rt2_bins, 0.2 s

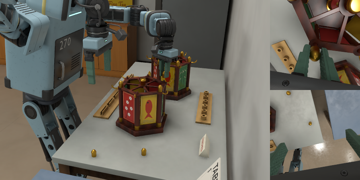R 412 -381 372, 0 0 -100, 0 -100 0, 110. L 539 17 237, 1 0 -100, -85 53 -1, 19. Base. Camera 765 -1131 690, -27 87 -42, 95 30 0

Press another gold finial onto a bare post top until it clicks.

0 128 128 128 128 128 128 0 128 128 122 127 129 128 255 128 128 128
